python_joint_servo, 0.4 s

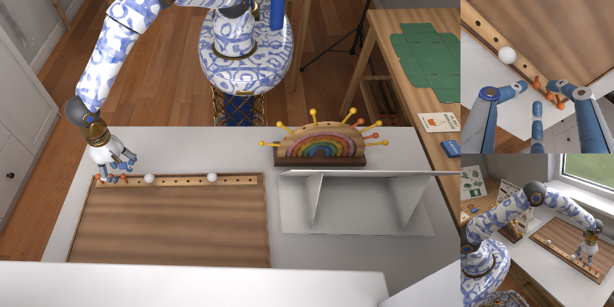R joints 29 56 -12 77 14 49 28, 512 -334 89, 0 0 -100, 29 -96 0, 38, tips 0 -27 147, 23 14 147, -23 14 146. Torso joints 566. Base. Camera 992 50 836, -59 -6 -81, -4 100 -4
arm.servo_j([0.505, 0.971, -0.216, 1.344, 0.238, 0.849, 0.485])
arm.gripper.move(0.038)
arm.move_thumb(0.000, -0.027, 0.147)
arm.move_index(0.023, 0.014, 0.147)
arm.move_middle(-0.023, 0.014, 0.146)
torso.move(0.566)
base.move(0.000, 0.000, 0.000)

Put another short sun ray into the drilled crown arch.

arm.servo_j([0.506, 0.975, -0.214, 1.351, 0.240, 0.832, 0.482])
arm.gripper.move(0.036)
arm.move_thumb(0.000, -0.025, 0.147)
arm.move_index(0.022, 0.013, 0.147)
arm.move_middle(-0.022, 0.013, 0.146)
